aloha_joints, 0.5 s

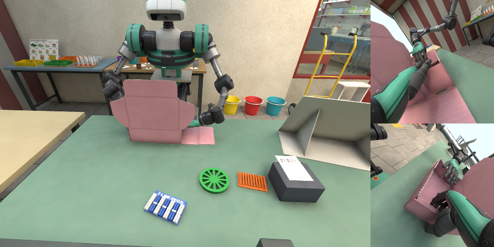R joints 37 31 -33 93 71 -81 -59, 484 -108 813, 6 -1 -100, 1 100 -1, 47, tips 15 17 124, 21 79 125, 4 80 125, -12 77 122, -28 80 110. L joints 34 30 -29 72 102 -80 -79, 471 113 788, -14 -45 -88, -6 89 -45, 28, tips 53 -105 74, 27 -143 97, 4 -153 102, -17 -144 97, -40 -124 85. Torso joints 250. Base. Camera 1207 198 1297, -84 -7 -53, -8 100 1
[0.598, 0.524, -0.498, 1.262, 1.782, -1.404, -1.378, 0.29, 0.053, -0.105, 0.074, 0.027, -0.143, 0.097, 0.004, -0.153, 0.102, -0.017, -0.144, 0.097, -0.040, -0.124, 0.085, 0.651, 0.538, -0.575, 1.619, 1.235, -1.410, -1.032, 0.49, 0.015, 0.017, 0.124, 0.021, 0.079, 0.125, 0.004, 0.080, 0.125, -0.012, 0.077, 0.122, -0.028, 0.080, 0.110, 0.250, 0.000, 0.000, 0.000]

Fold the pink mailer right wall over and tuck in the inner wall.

[0.601, 0.512, -0.508, 1.227, 1.772, -1.405, -1.393, 0.31, 0.053, -0.103, 0.077, 0.027, -0.143, 0.097, 0.005, -0.154, 0.102, -0.017, -0.145, 0.097, -0.040, -0.122, 0.086, 0.520, 0.625, -0.567, 1.803, 1.112, -1.172, -1.104, 0.42, 0.015, 0.025, 0.124, 0.021, 0.078, 0.126, 0.004, 0.080, 0.125, -0.013, 0.074, 0.122, -0.028, 0.072, 0.109, 0.250, 0.000, 0.000, 0.001]
